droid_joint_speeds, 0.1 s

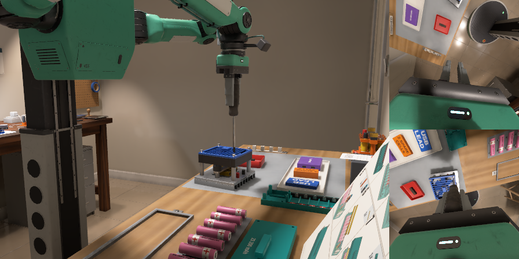R joints 98 15 -107 92 -82 74 -101, 572 9 247, -1 0 -100, -7 -100 0, 29. L joints 96 72 -70 127 107 -108 -16, 415 341 442, 0 -1 -100, -96 -27 0, 18. Torso joints 788. Base. Camera 877 -852 309, -43 89 -15, 90 44 -1

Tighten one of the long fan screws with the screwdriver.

[-0.09, 0.04, 0.12, -0.02, -0.05, 0.10, -2.08, 1.00, 0.00, 0.00, 0.00, 0.00, 0.00, 0.00, 0.00, 0.84, 0.000, 0.000, 0.000, 0.00]
